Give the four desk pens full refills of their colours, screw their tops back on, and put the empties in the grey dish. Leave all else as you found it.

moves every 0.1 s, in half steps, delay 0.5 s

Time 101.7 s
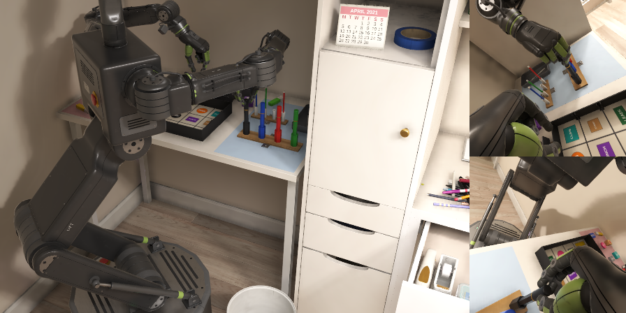C533 R510713671500600499400500505006t514537623i524558625m506558624r490542556l478542551e520656602 L466700706500600500403500526008t515469625i515437625m506457575r490460566l478461560e375668740

hold
hold
R500498496500492500500t502508498i499496499m500496499
R500498498500478498500t500499500i500499500m500499500
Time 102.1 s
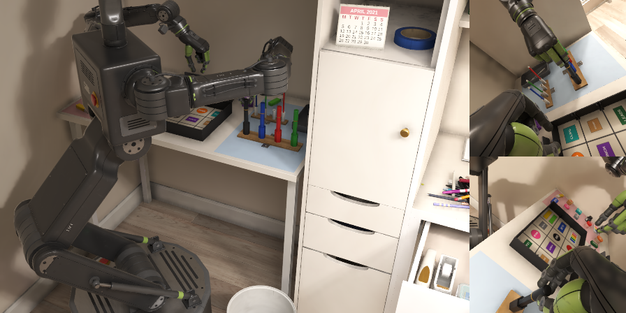C533 R510713671499600500407499536006t514537623i524558625m506558624r490542556l478542551e523655593 L466700706500600500403500526008t515469625i515437625m506457575r490460566l478461560e375668740

R500498498500440498500t500498500i500502500m500502500
R500500498500402500500t500496500i500504500m500504500
R498500498500382500500i500504500m500505500
R498498498500378500500
R500496496500378498500t500498500i500502500m500503500r500499502l500499502
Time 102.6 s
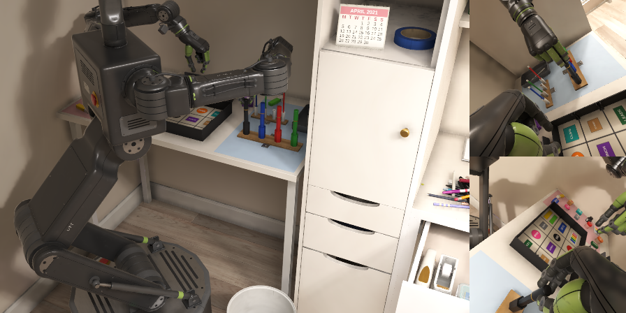C533 R510713671499600500405499531007t515536624i524558625m506558625r490542556l478542551e523655595 L466700706500600500403500526008t515469625i515437625m506457575r490460566l478461560e375668740

R500496496500378498500t500497500r500499504l500499503e441474567
R500496496500378498500i500502500l501498506
R500498496500378498500m500501500r500499506l500499504
R499498494498378500500l500500503e500482498
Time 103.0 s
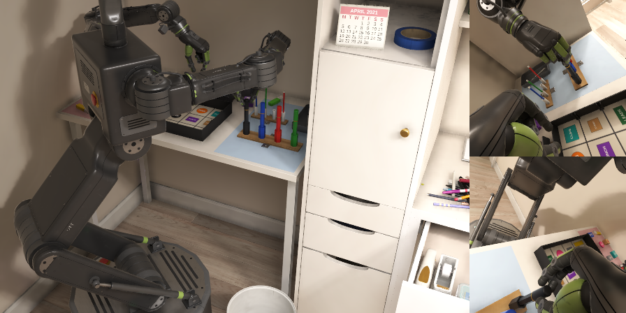C533 R510713671500600500408500462015t515532624i524562625m506562625r490542556l478542551e512657616 L466700707500600500403500526008t515469625i515437625m506457575r490460566l478461560e375668740

R500498496498380500500r500499505l500500502e516496482
R500498498500380500500t500499501r500500502e529502469
R500498498500380500500r500500501e534502462
R500496498500380500500l501500501e539492449
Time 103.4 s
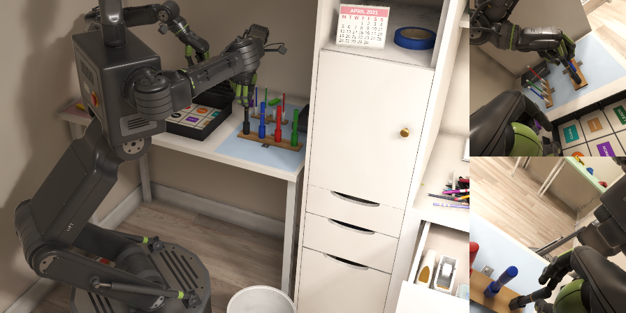C533 R510713671500600501473501404020t515529624i524564625m506564625r490541560l478540555e504651625 L466700706500600500403500526008t515469625i515437625m506457575r490460566l478461560e375668740

R500496498500380500500r500500501e534462444
R500498498500380500500
R498498498500380500500l500499501e540474421
R498498498500380502500
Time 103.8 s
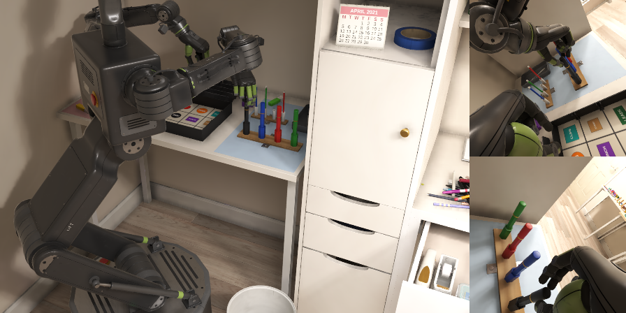C533 R510713671500600500559500419022t514528624i524565625m506565625r490540565l478540558e509650618 L466700706500600500403500526008t515469625i515437625m506457575r490460566l478461560e375668740

R498496496500388502500
R500496496500430500500
R500498496502474500500
hold
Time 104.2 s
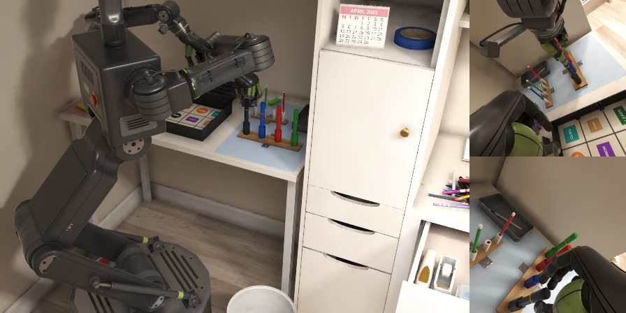C533 R510712671500600500600500495022t514528625i524565625m506565625r490540566l479540559e518643604 L466700706500600500403500526008t515469625i515437625m506457575r490460566l478461560e375669740

hold
hold
hold
R500498498500504500500t501506500i500496501m500496501
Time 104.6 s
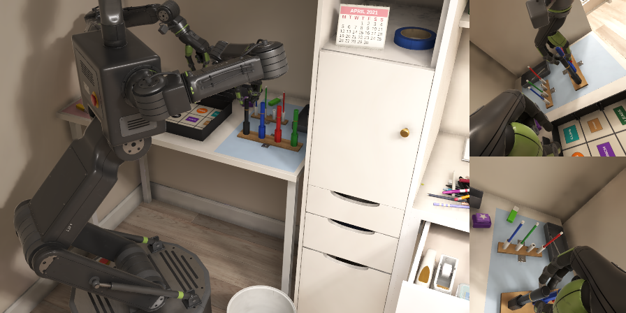C533 R510712671501600500582500557022t514528625i524565625m506565625r490540566l479539560e522642590 L466700706500600500403500526008t515469625i515437625m506457575r490460566l478461560e375668740

R498498500500506500500
Rt500506500i499495500m500495500
R500498498500504500500t500501499m500499499
R502498496500508500500t500506498i499495499m500497499r500500499l500500499
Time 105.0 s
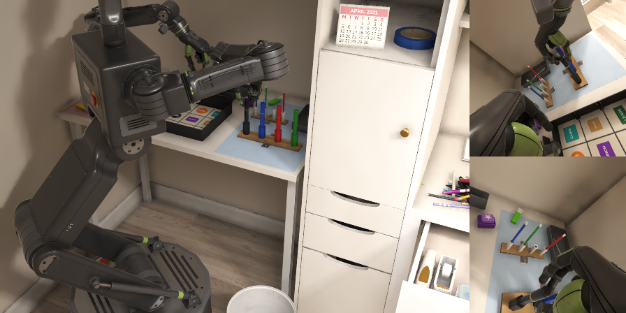C533 R510712671500600500582500557022t514528625i524565625m506565625r490540566l479539560e523642590 L466700706500600500403500526008t515469625i515437625m506457575r490460566l478461560e375668740

R500498498500516500500t501513496i499493498m500494498r500500497l500500498
R500498498500554500500t501513496i499493498l501500497
R500498498500596500500m500495498r500500497l501501497
R500498498500618498500t502512496i499493497m500494497r500500497
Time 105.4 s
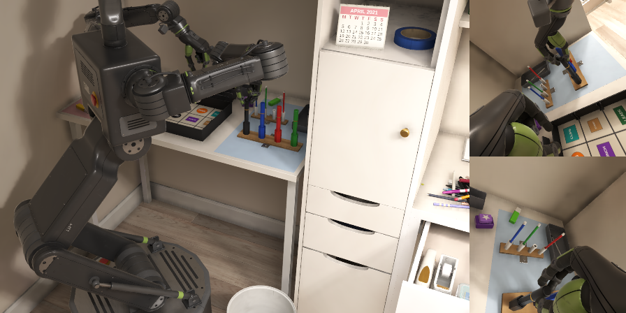C533 R509712671500600500584500555011t515534625i524560626m506560625r490540566l479539560e522643591 L466700706500600500403500526008t515469625i515437625m506457575r490460566l478461560e375668740

R500498496500622498500t502514495i499492497r500500497l501501498e455518587
R500498496500622500500t502516494m500493497r500500497l500500498e460542575
R500498496500620500500t502517494i498492497r500500497l500500498
R499500494498620500500l500500498e460518553
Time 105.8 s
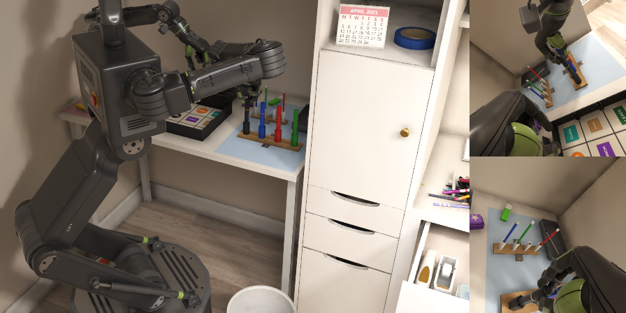C533 R510712671500600500596500528007t515536624i524558625m506559625r490540564l479539557e519644601 L466700706500600500403500526008t515469625i515437625m506457575r490460566l478461560e375668740

R500498496498620498500m499492497r500501498l500501498e455490549
R500498496500620498500e462492542
R500498496502620500500e475498527
R502498496502620500500m500493497r499501499l500501499
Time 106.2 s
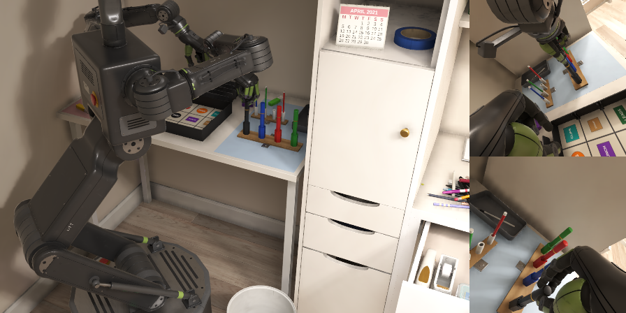C533 R510712671500600500582500442006t515537624i524558625m506558625r490540560l479540554e511651616 L466700707500600500403500526008t515469625i515437625m506457575r490460566l478461560e375669740

R500498496502620500500
R500498496500620500500e531534472
R500498496500620500500t503517494r500501499
R500498496500620500500
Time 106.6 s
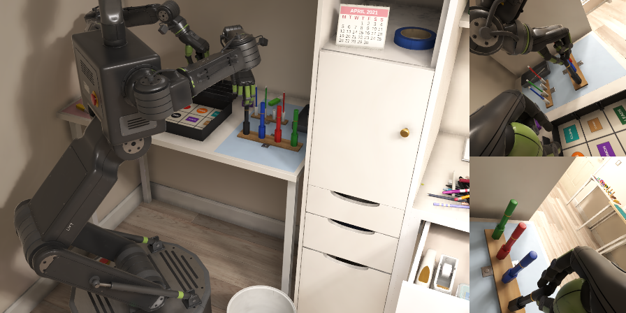C533 R510713671500600499506499400006t515537624i524558625m506558625r491541558l479541552e503650625 L466700707500600500403500526008t515469625i515437625m506457575r490460566l478461560e375669740

R498498496500622500500
R498498496500622500500t508517494i499494498m499491496r500501499
R498498498502614500500
R496496498502572502500t511517494m500490495
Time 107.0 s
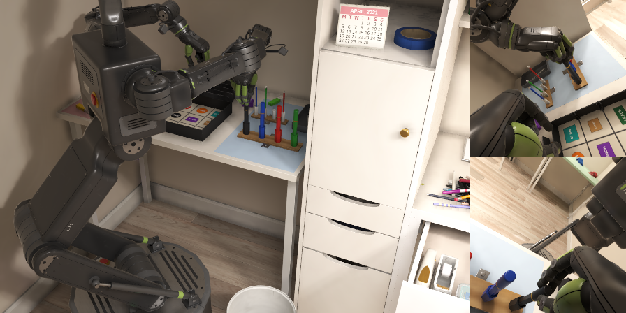C533 R510713671500600500426500432006t513537624i523557625m506558625r490541557l478542551e510655618 L466700706500600500403500526008t515469625i515437625m506457575r490460566l478461560e375668740

R496496498t511515495i498496499m500491496
R498498500500504500500t512517494m500489495
Rt513517494
Rt513516494i499496498
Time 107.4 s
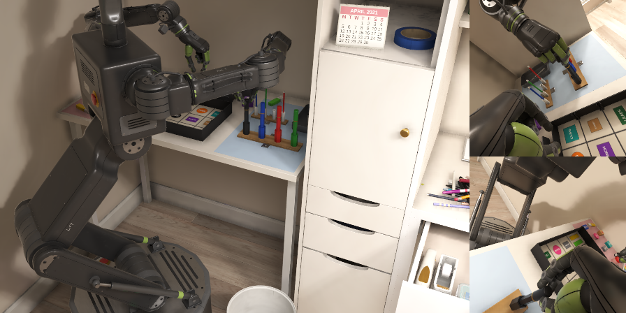C533 R510713671500600499401500515005t510537623i524556624m506559625r490543556l478542551e522655596 L466700706500600500403500526008t515469625i515437625m506457575r490460566l478461560e375668740

R498496498t510512496i499497499m499492496
R498496498500492500500t503504499i500499500m500497499
R498494498500486500500t500499500i500501500m500501500
R498482498t500497500i500504500m500503500
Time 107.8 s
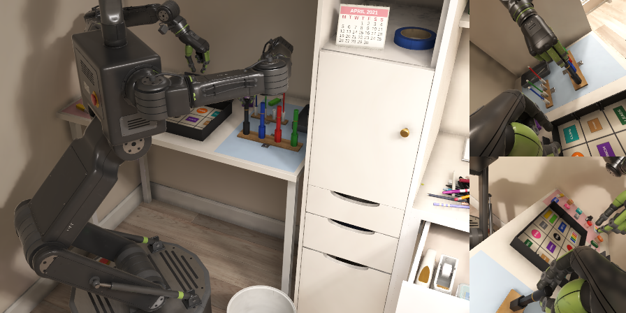C533 R510713671500600500407500536005t510538623i523555625m506559625r490543556l478542551e523655593 L466700706500600500403500526008t515469625i515437625m506457575r490460566l478461560e374668740

R502468496t501496500i500506500m500505500
R517454488502502498500t503492500i500510500m500507500r500498504l500498504
R536452480500506498500t504493501m500504500r500499504l500499503
R553472472500508500500t504496501r500498507l501498505
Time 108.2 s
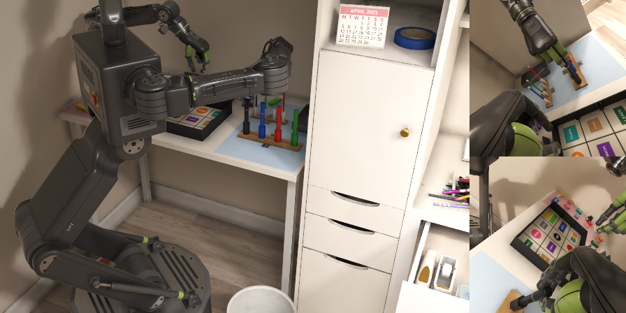C533 R510713671499600499405500533006t509536623i524555625m507560625r490543556l478542551e523655594 L466700706500600500403500526008t515469625i515437625m506457575r490460566l478461560e374668740

R561498467500506500500i500501501l500500503
R546522475500504500500r500500503l500500503
R523532487t501500500r500500502l500500502
R508536495r500500502
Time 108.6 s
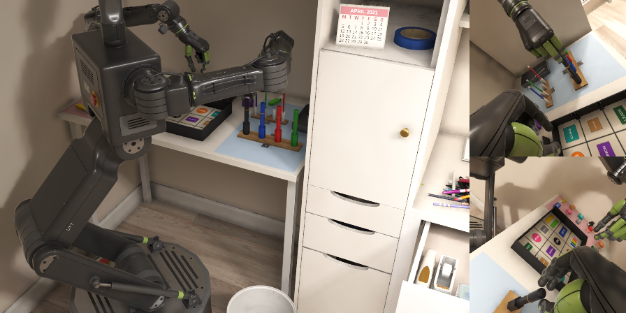C533 R512706670500600500405500532021t511529624i524564625m507566625r490541558l478540553e523651592 L466700706500600500403500526008t515469625i515437625m506457575r490460566l478461560e375668740

R500532496r500500502l501500501
R498520496l501500501
hold
Rl500499501
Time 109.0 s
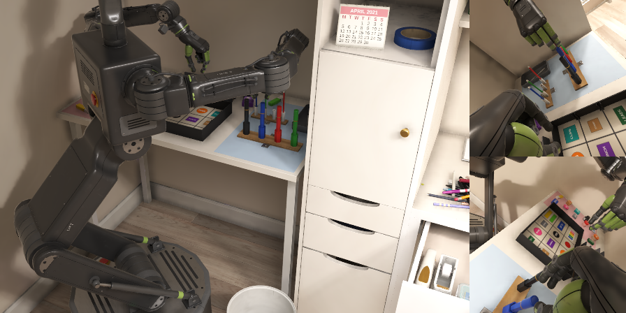C533 R523707664500600500407500536025t514527625i524567626m507567625r490540564l478540557e524653589 L466700706500600500403500526008t515469625i515437625m506457575r490460566l478461560e375668740

hold
hold
hold
hold
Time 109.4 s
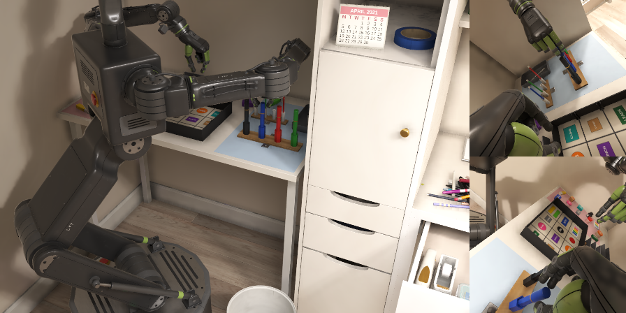C533 R523712664500600500407500536025t515527625i524566626m507567625r490540566l479540559e524656590 L466700706500600500403500526008t515469625i515437625m506457575r490460566l478461560e375668740

R498496500
hold
R498498498
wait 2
R500498496500498500500t500506500i500494500m500495500
R500500496500496500500
R500500496500496500500t500505500i500493500m500495500
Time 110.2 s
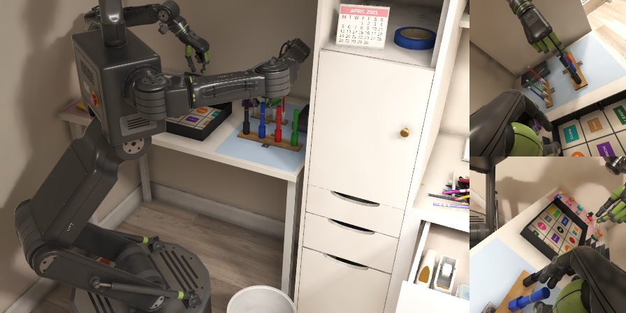C533 R523712665500600500407500536025t515527625i524566626m507567625r490540566l479539560e524655590 L466700706500600500403500526008t515469625i515437625m506457575r490460566l478461560e375668740

R500498496500496500500t500505500i500494500m500494500
R500498498500494500500t500505500m500495500
R500498498500494500500t500501499m500499499
R500498498502488500500t501512495i498493497m499495497r500500499l500501499
R498498498502474500500t503522491i497489495m499491495r500500497l501500497
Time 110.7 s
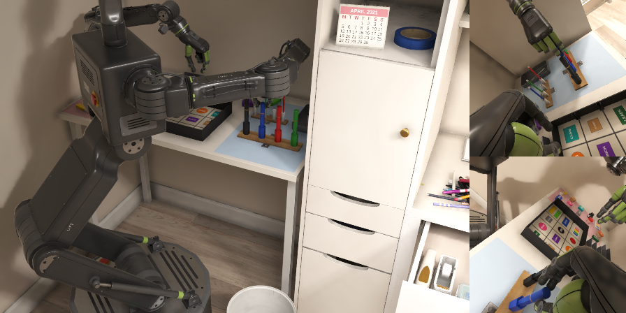C533 R523712664500600500406500534015t515532625i524561626m507562625r490540566l479539560e524656590 L466700706500600500403500526008t515469625i515437625m506457575r490460566l478461560e375668740

R498498498500438500500t503528488i497487494m499488494l501500497
R500498498500402500500t503527488i497486494m500488494r500500497l501501497
R498496500500384500500t503527488i497485494m500487494r500500497l501500497
R496496498500380498500m500488494r500500497l500500498
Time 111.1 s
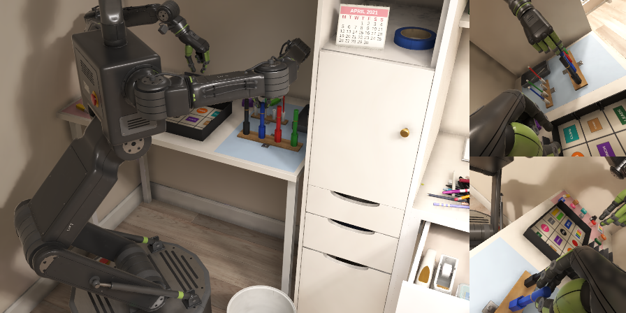C533 R523712664500600500405500530009t515534625i524557626m507559625r490540566l479539560e524656592 L466700706500600500403500526008t515469625i515437625m506457575r490460566l478461560e375668740

R495496494500384498500t499527487i496484493m499489494r500500497l500500498e444470579
R497496494500388498500
R499496494500386500500t498527488i496486494m499490495r500501497l500501498
R497498494498382500500e498482500
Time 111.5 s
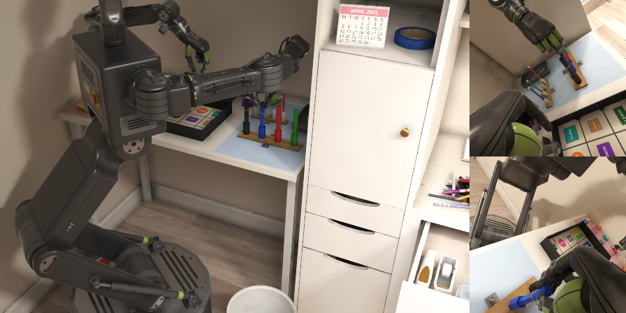C533 R523713665500600501403500477005t517537624i524556625m506557624r490540562l479540556e515657610 L466700706500600500403500526008t515469625i515437625m506457575r490460566l478461560e375668740

R497498494498382498500e516496482
R498498496500380500500t499526489r499501499l500501499e528502465
R500498496502380500500
R500498496502380500500
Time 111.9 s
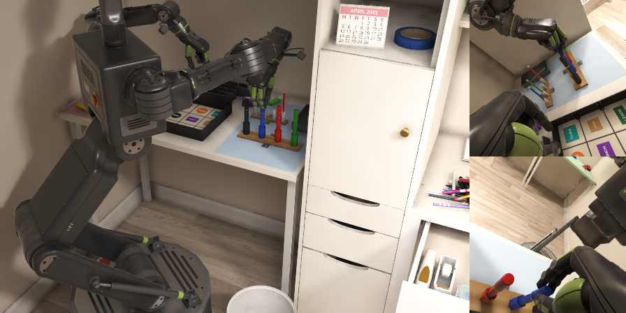C533 R523712665500600501453500412005t517536624i523557625m506557624r490540559l479540553e508651620 L466700706500600500403500526008t515469625i515437625m506457575r490460566l478461560e375669740

R500498498500380500500t498525489i498486494m499491495r500501499
R500498498500380500500
R500498498502382500500t498523490r500501499
R500498496502382500500t501525488m500488494
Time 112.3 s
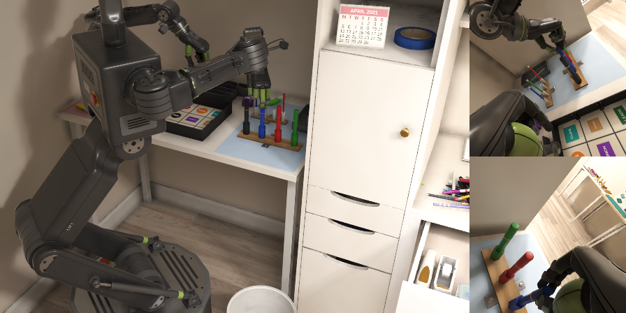C533 R523712665499600500538500407005t517536624i523557625m506557624r490542557l478541552e513649614 L466700706500600500403500526008t515469625i515437625m506457575r490460566l478461560e375668740

R500498496500382500500t502526488i497486494
R500496496500382502500
R500496496502388502500e519498401
R500496496502394502500
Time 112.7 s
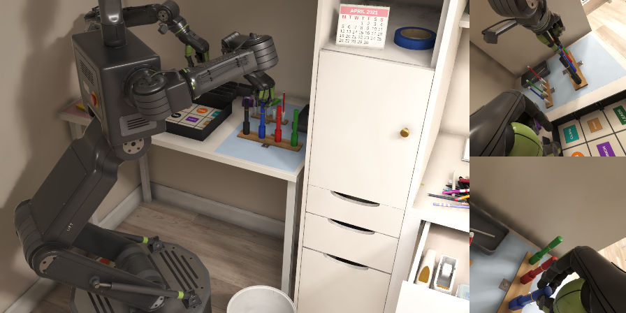C533 R523712665500600500596500471005t514537623i523556625m505558625r490542556l478541551e519641600 L466700706500600500403500526008t515469625i515437625m506457575r490460566l478461560e375668740

R500496498502418500500
R500496500504458500500
hold
hold
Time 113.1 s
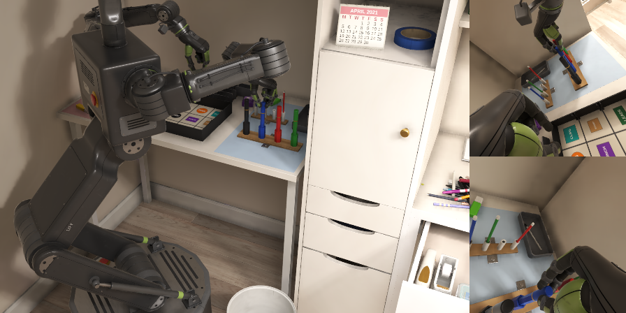C533 R523712665500600499584501554005t513537623i523556625m505558625r490543556l478541551e524639579 L466700706500600500403500526008t515469625i515437625m506457575r490460566l478461560e375668740

R502496498500504502500t502521491i498488495m500489495
R504498498500506502500t500508497i500495498m500496498
R504498498500510500500t500499500i500501500m500501500
R502498496500518500500t500498500i500503500m500503500
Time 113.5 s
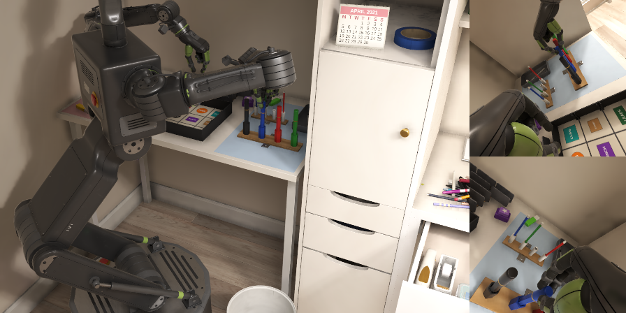C533 R523712665501600500549499587005t513537623i523556625m505558625r490543556l478541551e525640572 L466700706500600500403500526008t515469625i515437625m506457575r490460566l478461560e375668740

R500498496498550500500t500496500i500505500m500505500
R500498498498586500500t501494500i500508500m501507500r500498503l500499503
R498498500500606498500i500508500m501504500r500498506e484490590
R498498498500616498500i500505500r500499504l501498504
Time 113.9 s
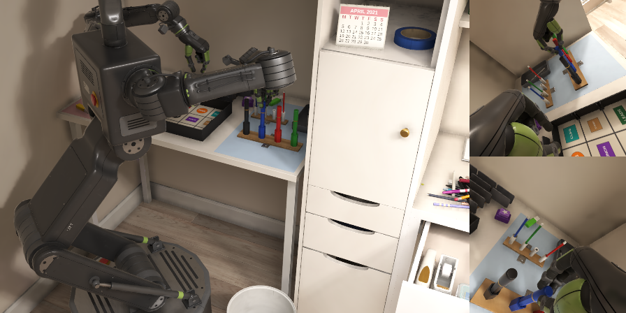C533 R523712665500600500552500586006t513536623i524556625m504558625r490543556l478541551e525640572 L466700706500600500403500526008t515469625i515437625m506457575r490460566l478461560e375668740

R500498498500620498500t501499501i500501501m501500501r500500502l501499504
R498498498500620500500r500500502l501499504
R498498496500622500500i500499500l500500504
R498500496498622500500r500500502l500500502e459520585
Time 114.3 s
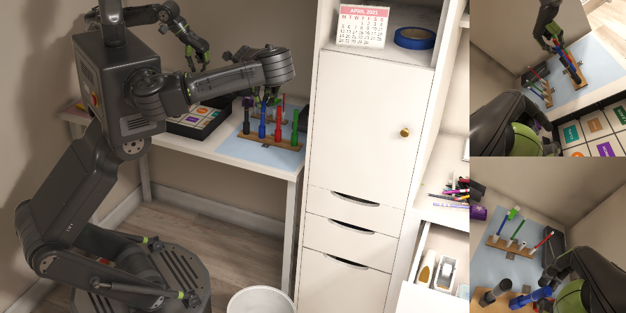C533 R523712665499600500584501554019t514530624i523563625m505565625r490541558l478541553e524639584 L466700706500600500403500526008t515469625i515437625m506457575r490460566l478461560e375668740

R498500498498620500500r500500502l500500501
R498496498500620500500r500500502e472552557
R498498496500620500500r500500502e473542547
R501502494500620500500e469514544
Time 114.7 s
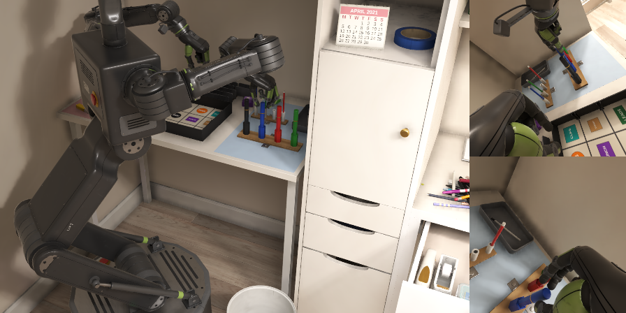C533 R523712665500600501595500469022t515528625i523566626m506565626r490541562l479539558e517643604 L466700706500600500403500526008t515469625i515437625m506457575r490460566l478461560e375668740

R502498496500620498500e470500536
R500496498500620498500
R498496498502620500500
R500500496502620500500e534536464
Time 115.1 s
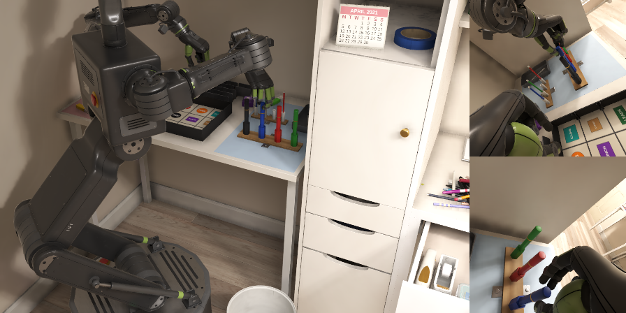C533 R523712665499600500535500406022t515528625i523565625m506565626r490541565l478539559e511650616 L466700707500600500403500526008t515469625i515437625m506457575r490460566l478461560e375668740

R502498496500620500500
R502498496500622500500e557500413
R500498496500622500500
R498496496502620500500
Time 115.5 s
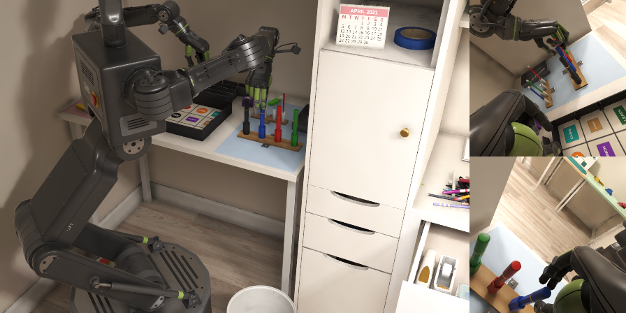C533 R523712665500600499449500414022t515528625i523565625m506565626r490541566l479539559e508653620 L466700706500600500403500526008t515469625i515437625m506457575r490460566l478461560e375668740

R498494496502584502500
R498494496502538502500
hold
hold
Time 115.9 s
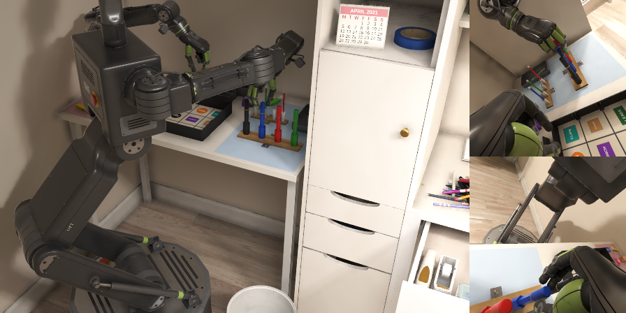C533 R523713665500600499401500487022t515528625i523565625m506565626r490541566l479539559e520654602 L466700706500600500403500526008t515469625i515437625m506457575r490460566l478461560e375668740

hold
hold
hold
R502500496
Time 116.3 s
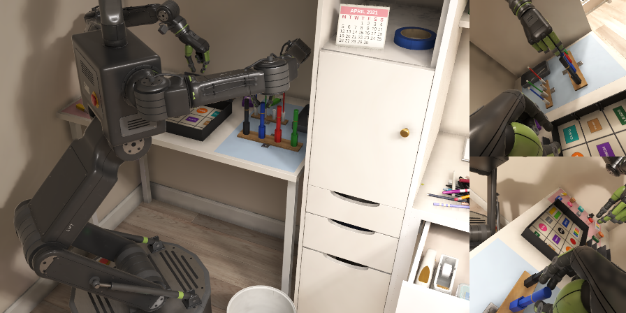C533 R523712664499600499407499536022t515528625i523565625m506565626r490541566l479539559e524653590 L466700706500600500403500526008t515469625i515437625m506457575r490460566l478461560e375668740

hold
hold
hold
R498498496500498500500t500506500i500495500m500494500
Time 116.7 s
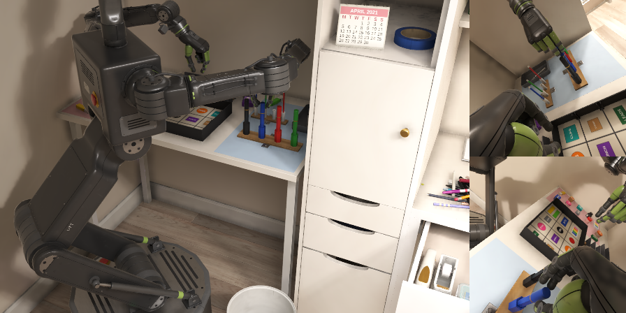C533 R523712664499600500407500536022t515528625i523565625m506565626r490541566l479539559e524653590 L466700706500600500403500526008t515469625i515437625m506457575r490460566l478461560e375668740

R498498498500496500500
R498498498500494500500t500506500i500495500m500494500
Rt500502499i500499499m500498499
R500498498502494500500t501508497i500496499m500496498r500500499l500500499
R500498498502484500500t501513495i499495498m500494496r500500497l501500497
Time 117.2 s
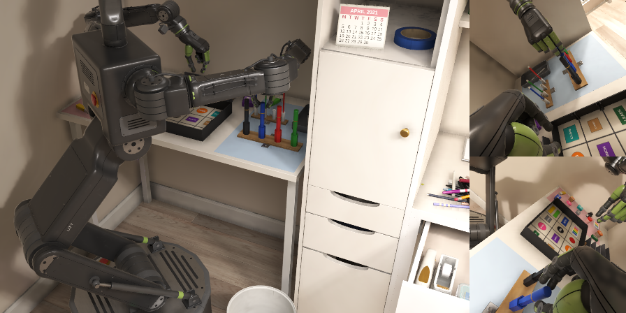C533 R523712664499600500407500535021t515529625i523565625m506565626r490541566l479539559e524653590 L466700706500600500403500526008t515469625i515437625m506457575r490460566l478461560e375668740

R500498496500444498500t501509497i499496499m500495498
R500498498500402498500t500510497i499496499m500494498r500500497l501501497
R498498500500382500500t501511497m500493498r500500497
R496498498500380500500t501513496i499495498m500493497l500500498
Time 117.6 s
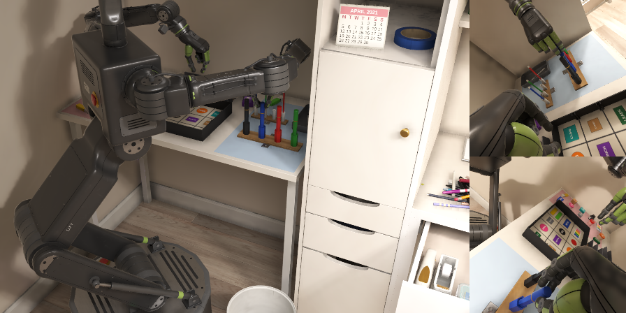C533 R523712664499600500405500532011t515534624i523560625m506560626r490541566l479539559e524654591 L466700706500600500403500526008t515469625i515437625m506457575r490460566l478461560e375668740

R496498496500378498500t501515495i499494498m499492497r500500497l500500498e443488581
R497498494500378498500t500516494i499494498m499493496l500500498e454466557
R497498494498378500500r500501497l500501498e473472527
R497498494498378500500m500494497l500501498e498484498
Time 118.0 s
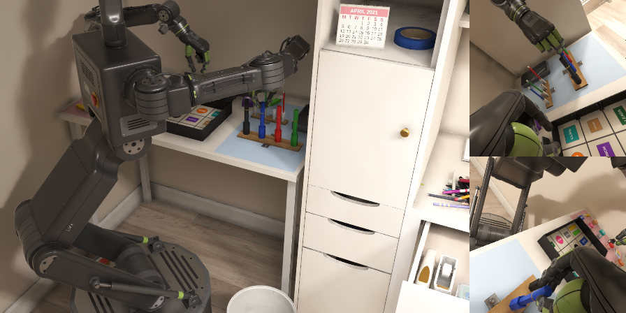C533 R524713664500600500402500483008t515536624i523558625m506559625r490541562l479540556e516656609 L466700706500600500403500526008t515469625i515437625m506457575r490460566l478461560e375668740

R499498494498378500500e517498476
R499498494500378500500r500501499l500501499e528502467
R500498496500378500500
R500498496502378498500
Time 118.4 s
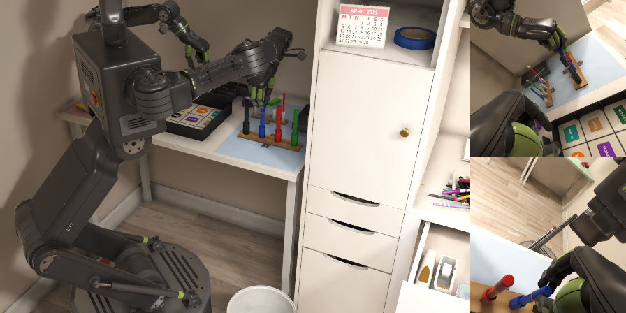C533 R523713665500600501452501412007t515535624i523557624m506557625r490541559l479540553e508651620 L466700706500600500403500526008t515469625i515437625m506457575r490460566l478461560e375668740

R500498496502378500500r499501499
R500498496500380500500
R500498498500380500500
R500498498500380500500
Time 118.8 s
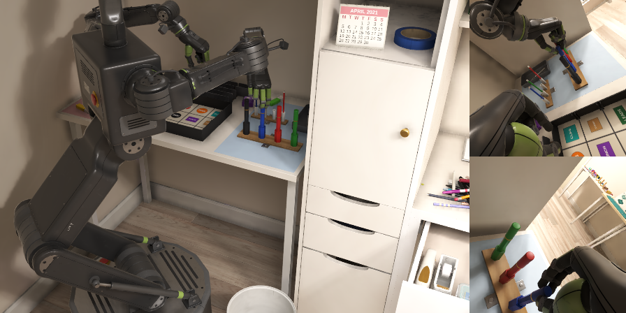C533 R523712665499600500538500408007t515536624i523558625m506557624r490542557l478541551e513649613 L466700706500600500403500526008t515469625i515437625m506457575r490460566l478461560e375668740

R500498496500380502500
R500498496502380502500
R498496496502386502500e517500403
R498496496502394502500
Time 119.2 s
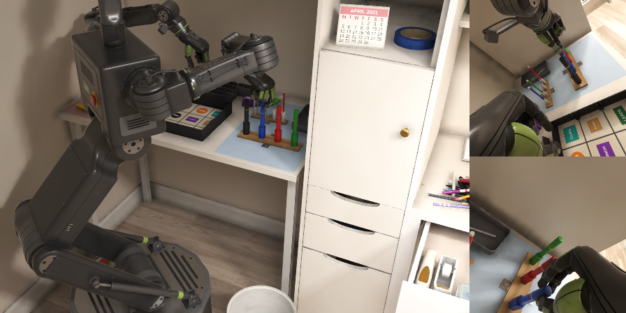C533 R523712665500600500596500473007t515536624i523558625m506558625r490543556l478542551e519641599 L466700706500600500403500526008t515469625i515437625m506457575r490460566l478461560e375668740

R500496498504424500500
R502496500504466500500
hold
Rt499509497i499496498m500496498
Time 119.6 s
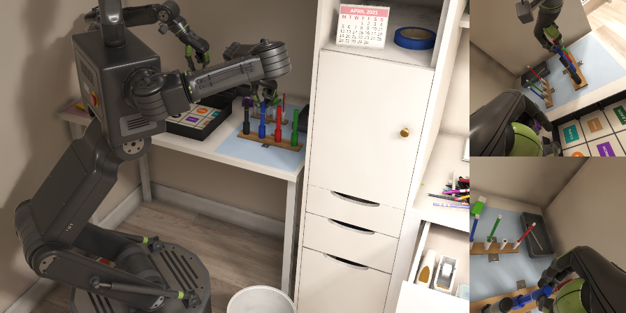C533 R523712664500600499582501557007t515536624i523558625m506558625r490543556l478542551e525640578 L466700706500600500403500526008t515469625i515437625m506457575r490460566l478461560e375669740

Rt500511496i499495498m500495498
R500496500500506502500t500505498i500498499m500498499
R502496500500512500500t500501500i500501500m500501500
R500498498500540500500t500498500i500503500m500502500
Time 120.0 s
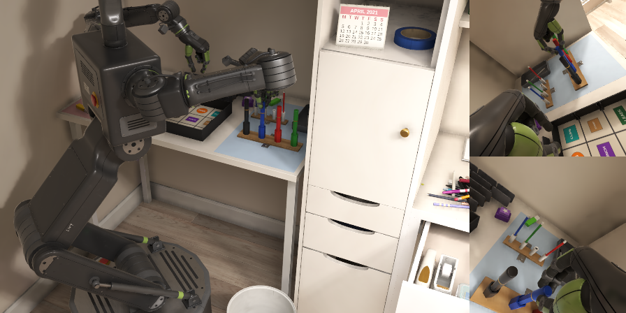C533 R523712664501600500549500587007t515536624i523558625m506558625r490543556l478542551e525641571 L466700706500600500403500526008t515469625i515437625m506457575r490460566l478461560e375668740

R500498496500578500500t501497500i500505501m500505500
R498498498500604500500e487490584
R498498500500616498500t500497500m500504500r500499501l500499501
R500498498500620498500i500502500r500499502l500499504
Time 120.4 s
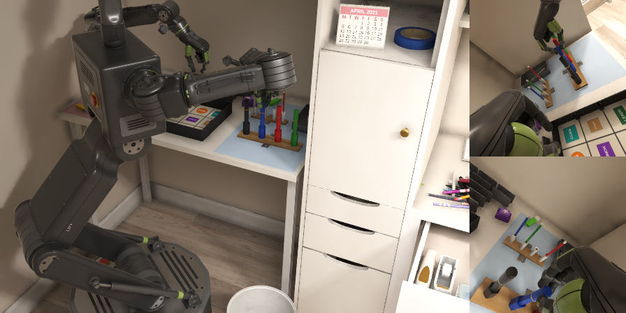C533 R523712665500600500552500585008t515535624i523558624m506558625r490543556l478542551e525641572 L466700706500600500403500526008t515469625i515437625m506457575r490460566l478461560e375669740

R498500496498622500500t500498500i500502500r500498506l500499503
R498500496498622500500r500499504l501499505
R498500496498622500500l501499504e461524587
R498500496498622500500i500501500m500501500r500500502l501499504e460520575
